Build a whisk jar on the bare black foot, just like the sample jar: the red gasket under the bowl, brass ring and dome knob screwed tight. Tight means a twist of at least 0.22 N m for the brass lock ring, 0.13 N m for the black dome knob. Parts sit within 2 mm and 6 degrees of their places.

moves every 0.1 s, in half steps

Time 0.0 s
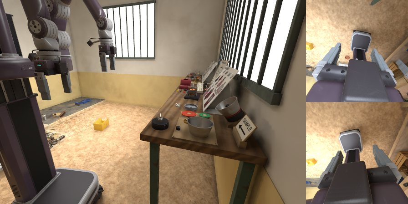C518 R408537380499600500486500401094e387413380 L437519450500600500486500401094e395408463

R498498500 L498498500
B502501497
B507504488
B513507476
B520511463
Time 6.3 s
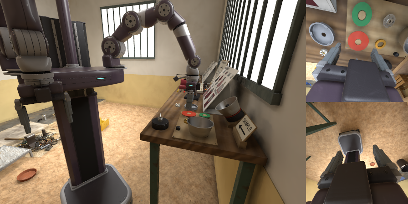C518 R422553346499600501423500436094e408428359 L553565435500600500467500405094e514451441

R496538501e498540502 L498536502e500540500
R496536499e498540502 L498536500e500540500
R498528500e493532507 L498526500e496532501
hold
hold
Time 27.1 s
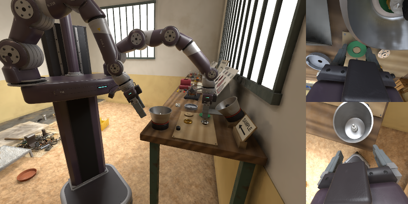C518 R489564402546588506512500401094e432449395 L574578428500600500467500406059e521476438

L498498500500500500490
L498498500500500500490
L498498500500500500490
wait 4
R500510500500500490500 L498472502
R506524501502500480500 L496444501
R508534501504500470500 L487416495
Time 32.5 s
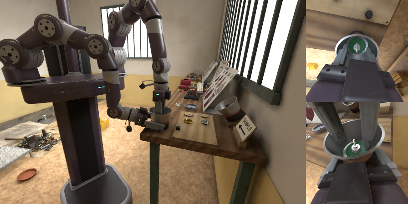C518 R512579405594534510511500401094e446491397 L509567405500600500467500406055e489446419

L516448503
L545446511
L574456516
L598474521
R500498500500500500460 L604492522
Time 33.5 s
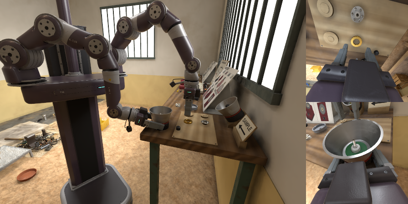C518 R512579405593534510511500401084e446491397 L546569412499600500467500406055e506455427

L504558503
L496532499
hold
hold
hold
hold
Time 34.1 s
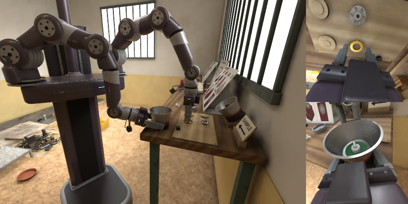C518 R512579405593534510511500401084e446491397 L546575412500600500467500406055e509461426

L498502500
L500506500
L500510502
L498508502
L496508501
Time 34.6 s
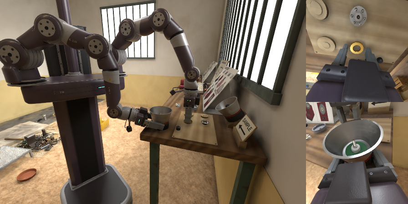C518 R512579405593534510511500401084e446491397 L546577412500600500467500406055e510462426

L496508499
L498510500
L498508500
L498508502
L498508502
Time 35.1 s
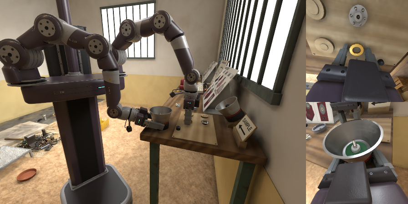C518 R512579405594534510511500401084e446491397 L546580412500600500467500406055e511464426

L498508500
L498498500
hold
hold
hold
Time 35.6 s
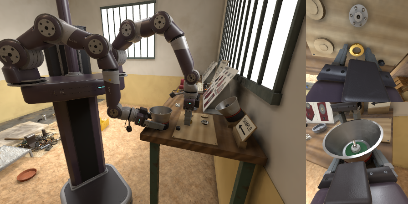C518 R512579405593534510511500401084e446491397 L546580412500600500467500406055e511465426

hold
hold
L498498500500500500460
L498498500500500500460
L498498500500500500460
L498498502500500500490
L498498502500500500490
L498498500500500500490
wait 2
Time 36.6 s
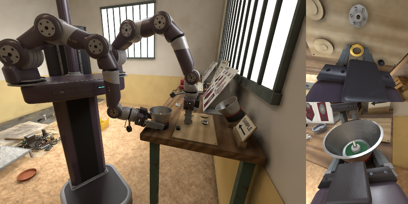C518 R512579405593534510511500401084e446491397 L546580412500600500467500406042e511465426

hold
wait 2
L498474502500492498500
L498450502500478498500
L496430499500446500500
L494426499500414502500
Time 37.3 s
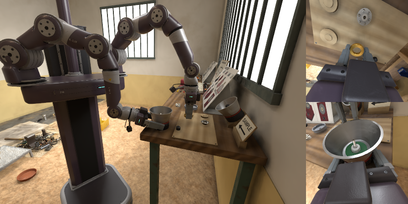C518 R512579405593534510511500401084e446491397 L546570412501600500493500400042e508459427

L484426497500396500500
L470432496500392500500
L450448495500394500500
L436466492500394500500
L429482490500392500500
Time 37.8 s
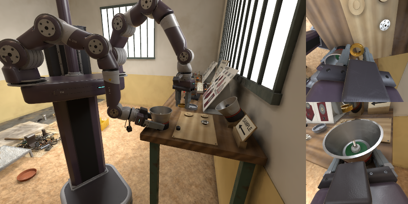C518 R512579405593534510511500401084e446491397 L537558411501600500572499430042e497446428

L425492490500392502500
L423498489498392502500
L423498489500392500500
L425498490500394500500
L427500490500398500500
